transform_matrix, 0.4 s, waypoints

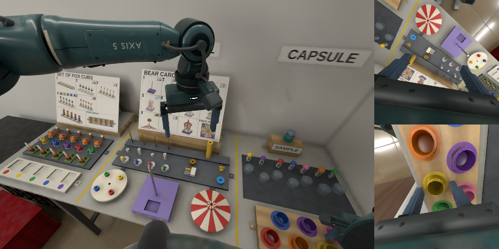R 148 -465 53, -1 -2 -100, 91 -40 0, 57. L 409 -77 361, 0 0 -100, 0 100 0, 110. Base. Head -10 40. Camera 113 -15 631, 75 -13 -64, -17 -98 0
right matrix: 0.404 0.915 -0.005 0.148 0.914 -0.404 -0.017 -0.465 -0.018 0.002 -1.000 0.053; gripper: 0.057
left matrix: -1.000 0.000 0.000 0.409 0.000 1.000 0.000 -0.077 0.000 0.000 -1.000 0.361; gripper: 0.110
base: 0.000 0.000 0.000
head: -0.174 0.698

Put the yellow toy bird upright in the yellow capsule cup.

right matrix: 0.336 0.942 -0.022 0.222 0.940 -0.336 -0.054 -0.451 -0.059 -0.002 -0.998 0.085
head: -0.176 0.698
